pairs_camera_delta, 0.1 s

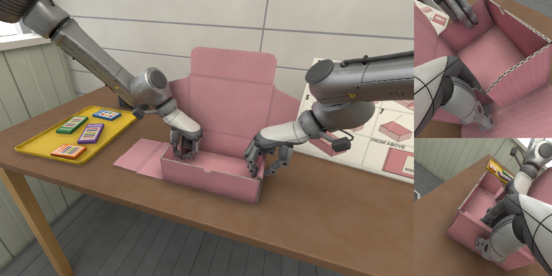R 138 84 554, -12 83 54, -94 -27 19, 7, tips 18 45 130, 26 68 135, 7 68 134, -11 47 61. L -63 60 674, -7 85 53, -97 -18 15, 0, tips 17 -33 121, 21 -47 120, 7 -48 68, -11 -48 62. Base. Camera 411, 3 -85 -52

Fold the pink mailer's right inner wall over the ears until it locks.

R: position x=+2 y=+3 z=+2 rotation rx=-0.6 ry=+1.4 rz=-1.3 grip=-7 thumb thumb_x=+0 thumb_y=+3 thumb_z=-1 index index_x=+0 index_y=-2 index_z=+0 middle middle_x=+0 middle_y=-2 middle_z=+0 ring ring_x=+0 ring_y=+0 ring_z=+0 | L: position x=+0 y=-1 z=+2 rotation rx=+0.0 ry=-0.1 rz=-1.0 thumb thumb_x=+2 thumb_y=-23 thumb_z=-7 index index_x=+4 index_y=+16 index_z=-13 middle middle_x=+0 middle_y=+0 middle_z=+0 ring ring_x=+0 ring_y=+1 ring_z=-2 | base forward=+0 left=+0 turn_left=+0.0
